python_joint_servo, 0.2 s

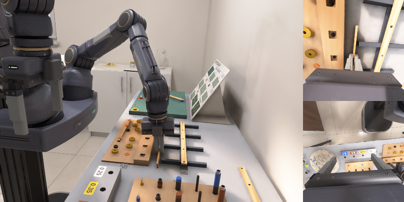R joints 16 -10 -15 113 -21 67 -25, 268 -421 255, 0 0 -100, 0 100 0, 110. L joints -30 70 7 77 -39 46 -27, 489 -105 14, 11 1 -99, 99 1 11, 5. Torso joints 531. Base. Camera 538 -801 430, -12 94 -31, 99 13 4
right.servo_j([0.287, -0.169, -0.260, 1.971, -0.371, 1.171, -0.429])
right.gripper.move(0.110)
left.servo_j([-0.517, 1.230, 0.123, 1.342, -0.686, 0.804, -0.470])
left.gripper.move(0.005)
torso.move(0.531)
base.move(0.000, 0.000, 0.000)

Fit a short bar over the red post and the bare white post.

left.servo_j([-0.549, 1.193, 0.100, 1.380, -0.704, 0.778, -0.432])
left.gripper.move(0.000)
